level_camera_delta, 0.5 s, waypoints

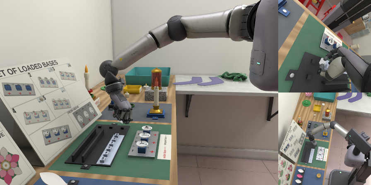R -72 314 778, -23 97 7, 76 22 -61, 6, tips 14 26 90, 15 53 91, 6 37 55, -8 35 49. Base. Camera 353, 0 25 97, 100 1 0

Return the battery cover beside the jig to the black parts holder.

R467507518515384480494t500502499i500498499m500500501r500500500 B500500500
